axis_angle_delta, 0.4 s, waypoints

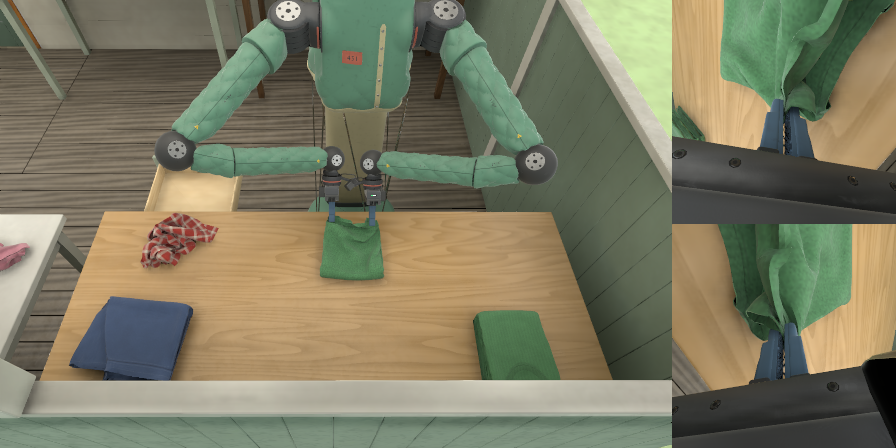R 500 -115 892, 64 -1 -77, 77 -1 64, 4. L 520 26 893, 64 0 -77, -77 1 -64, 4. Base. Camera 1387 -121 2116, -57 1 -82, 2 100 1

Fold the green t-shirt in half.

right position: -0.1 0.0 -0.5; rotation: 0.04 -1.00 0.00 0.9; gripper: 0.1
left position: -0.1 -0.1 -0.5; rotation: -0.39 -0.92 -0.01 1.3; gripper: 0.1
base: 0.0 0.0 0.0
